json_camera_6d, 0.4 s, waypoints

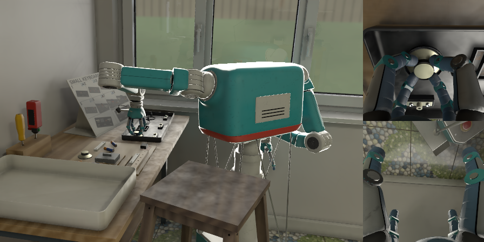R 432 228 1855, -3 97 26, -63 -22 74, 126, tips 0 -73 123, 72 0 123, 0 72 123, -72 0 123. L -215 54 1675, -2 96 28, -63 -23 74, 27, tips 0 21 123, 20 0 122, 0 -20 123, -20 0 123. Base. Camera 1291, 3 -96 -29
{"right": {"position": [0.432, 0.228, 1.855], "rotation": [-0.775, 0.135, -0.618, -0.631, -0.219, 0.744], "gripper": 0.126, "thumb": [0.000, -0.073, 0.123], "index": [0.072, 0.000, 0.123], "middle": [0.000, 0.072, 0.123], "ring": [-0.072, 0.000, 0.123]}, "left": {"position": [-0.215, 0.054, 1.675], "rotation": [-0.780, 0.162, -0.604, -0.625, -0.235, 0.744], "gripper": 0.027, "thumb": [0.000, 0.021, 0.123], "index": [0.020, 0.000, 0.122], "middle": [0.000, -0.020, 0.123], "ring": [-0.020, 0.000, 0.123]}, "base": [0.000, 0.000, 0.000]}

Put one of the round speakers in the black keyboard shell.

{"right": {"position": [0.433, 0.228, 1.855], "rotation": [-0.774, 0.128, -0.620, -0.632, -0.219, 0.744], "gripper": 0.126, "thumb": [0.000, -0.073, 0.123], "index": [0.072, 0.000, 0.123], "middle": [0.000, 0.072, 0.123], "ring": [-0.072, 0.000, 0.123]}, "left": {"position": [-0.215, 0.053, 1.676], "rotation": [-0.782, 0.161, -0.603, -0.623, -0.239, 0.745], "gripper": 0.043, "thumb": [0.000, 0.028, 0.123], "index": [0.028, 0.000, 0.122], "middle": [0.000, -0.027, 0.123], "ring": [-0.028, 0.000, 0.123]}, "base": [0.000, 0.000, 0.000]}
